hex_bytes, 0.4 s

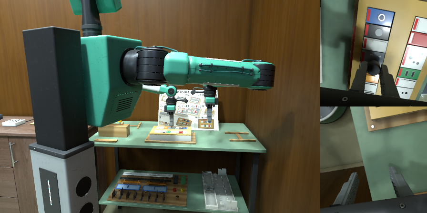R 267 302 1168, -1 100 -1, 14 1 99, 56. L 67 373 1325, 0 100 0, -14 0 -99, 23. Base. Camera 459, 0 20 98, 100 2 0

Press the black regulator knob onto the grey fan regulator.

8008008008008008007DF7FE7FF85C800800800EA9800800800
